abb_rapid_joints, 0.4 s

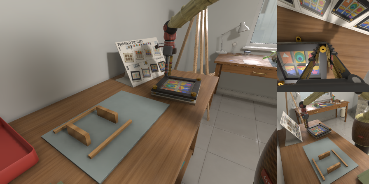R joints 50 53 17 48 0 62 141, 545 -601 909, 0 1 -100, -18 -98 -1, 23. Torso joints 247. Base. Camera 490 336 1218, 24 -86 -44, -97 -26 -1
MoveAbsJ [49.5,52.8,17.2,48.4,0.1,61.7,140.6], vmax, fine, tool0;
g_MoveTo 23.3;
Set_torso [247.1];
Set_base [0.0,0.0,0.0];

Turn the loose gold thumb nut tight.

MoveAbsJ [49.4,52.9,17.1,48.3,0.0,61.8,154.2], vmax, fine, tool0;
g_MoveTo 38.3;
Set_base [0.1,0.0,0.0];
